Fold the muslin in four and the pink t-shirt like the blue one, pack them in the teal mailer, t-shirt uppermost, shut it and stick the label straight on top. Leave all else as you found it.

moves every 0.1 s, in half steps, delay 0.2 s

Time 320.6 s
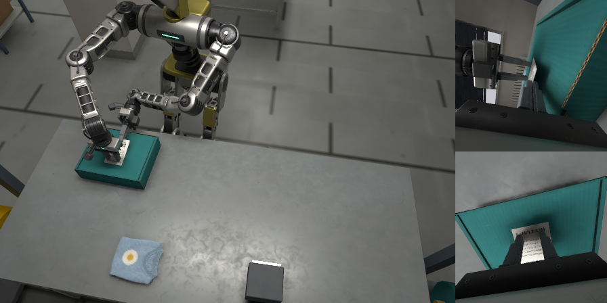C558 R386780415500600500402500519033e361713481 L390778434481521404504598520000e465747461

hold
R500502500
R500504500
R500506500
R502506499e501496502
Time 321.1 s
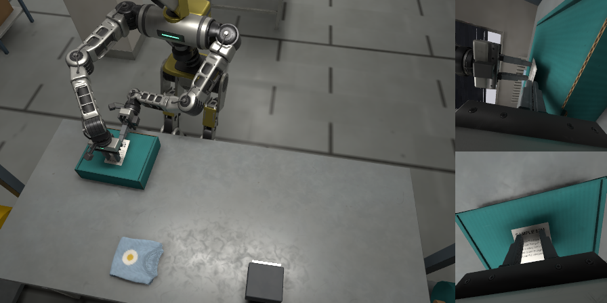C558 R386781415500600500402500519033e361713481 L390778434481521404504598520000e465747461

R502506499
R499504498
R500506500500502500500
R500506500
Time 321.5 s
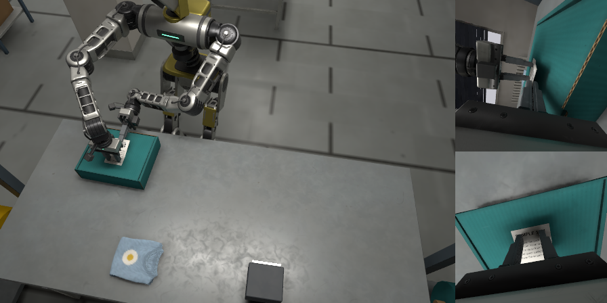C558 R386782415500600500402500519033e361713481 L390778434481520404504598520000e465747461

R500508500
R500510500
R500512500
R500500500 L500500500
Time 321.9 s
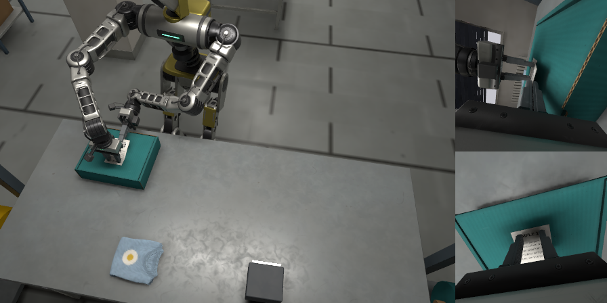C558 R386782415500600500402500520033e361713481 L390778434481520404504598520000e465747461

hold
hold
hold
hold
hold
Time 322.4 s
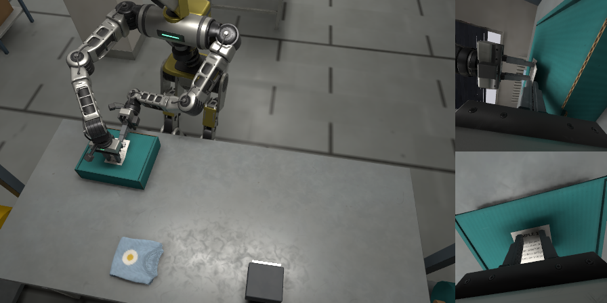C558 R386782415500600500402500519033e361713481 L390778434481521404504598520000e465747461

R500502500
R500506500
R500510500
R500514500
hold
L500502500
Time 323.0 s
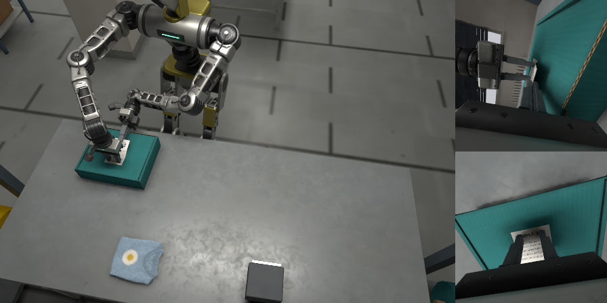C558 R386782415500600500402500519033e361713481 L390778434481520404504598520000e465747461

hold
hold
hold
L499500498500500500507
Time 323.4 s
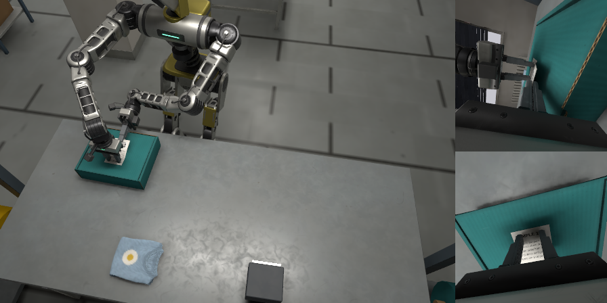C558 R386782415500600499402500519033e361713481 L390778434481520404504598520000e465747461

hold
L499500498500500500504
hold
L499502498500500500505
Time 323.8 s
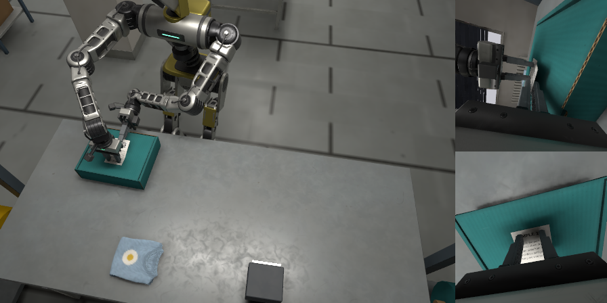C558 R386782415500600499402500519033e361714481 L390778434481520404504598520007e465747461

hold
L500502500
L501500506
L502498512
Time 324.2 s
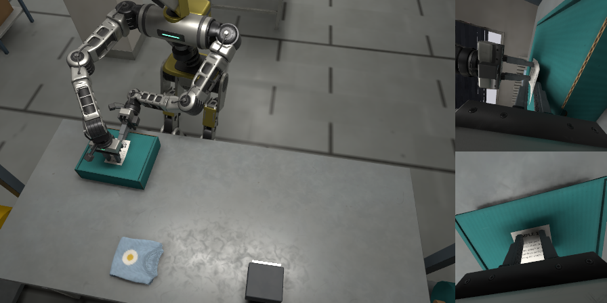C558 R386782415500600499402500519033e361714481 L390778434481520404504598520012e465747461

L505496520
L506496527
L505496529
L507492528
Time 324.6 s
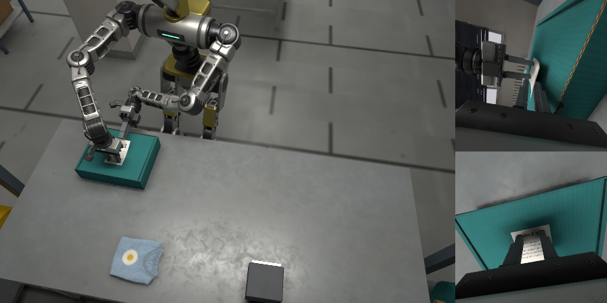C558 R386782415500600499402500519033e361713481 L391777438481520404504598520012e465747461

L510488526
L517484525
L526480525e515510498
L524482521e516514500
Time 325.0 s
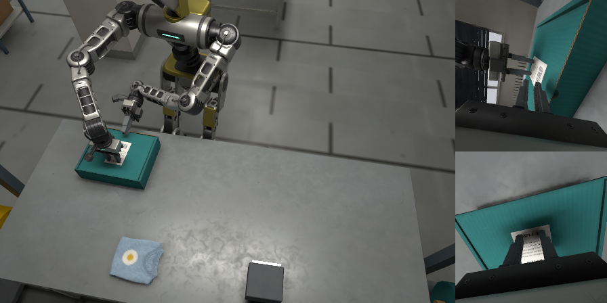C558 R386782415500600499402500519033e361714481 L394774445481520404504598520012e465748462

L512492509e510510501
hold
hold
hold
